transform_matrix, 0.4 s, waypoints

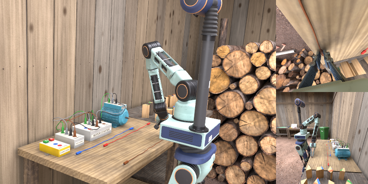R 269 -362 24, 1 -63 -77, 100 0 1, 13. Base. Camera -438 1335 646, 49 -85 -19, -86 -51 6
matrix: 0.008 1.000 0.013 0.269 0.774 0.002 -0.633 -0.362 -0.633 0.015 -0.774 0.024; gripper: 0.013
base: 0.000 0.000 0.000

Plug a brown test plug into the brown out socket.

matrix: 0.143 0.986 -0.081 0.281 0.848 -0.164 -0.504 -0.349 -0.511 0.004 -0.860 0.097; gripper: 0.007
